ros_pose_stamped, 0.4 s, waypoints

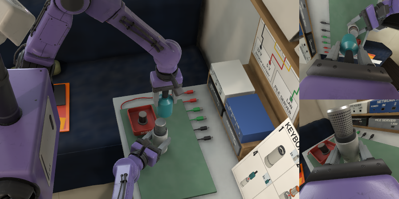R 450 236 74, 59 78 -19, 80 -60 0, 55. L 463 257 255, 0 1 -100, -99 -16 0, 53. Camera 356 -673 1314, 4 66 -75, 100 -5 1
right_pose: {position: {x: 0.4502, y: 0.2364, z: 0.0742}, orientation: {x: -0.691, y: -0.343, z: -0.569, w: 0.285}}
right_gripper: {position: 0.0548}
left_pose: {position: {x: 0.4627, y: 0.2574, z: 0.2550}, orientation: {x: -0.762, y: 0.648, z: 0.002, w: 0.002}}
left_gripper: {position: 0.0532}

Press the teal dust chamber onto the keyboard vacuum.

right_pose: {position: {x: 0.4501, y: 0.2360, z: 0.0741}, orientation: {x: -0.691, y: -0.344, z: -0.569, w: 0.284}}
right_gripper: {position: 0.0450}
left_pose: {position: {x: 0.4490, y: 0.2353, z: 0.2381}, orientation: {x: -0.944, y: 0.329, z: 0.001, w: 0.002}}
left_gripper: {position: 0.0431}
